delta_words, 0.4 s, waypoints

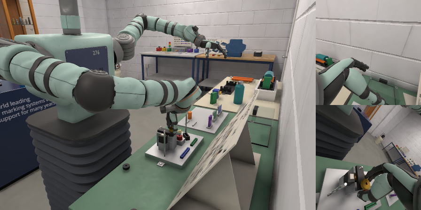R 50 359 684, 0 100 0, -24 0 97, 35, tips 13 15 104, 20 63 106, 6 64 105. L 288 129 1007, 12 64 -76, -99 0 -15, 81, tips 13 9 104, 18 -86 105, 4 -88 105. Base. Camera 469, -1 36 93, 100 2 0

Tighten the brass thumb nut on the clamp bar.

R away 4 ccw 43 open 1t500499500i500500500m500500500 L away 2 tipaway 0t500501500i500498500m500500500 B500500500
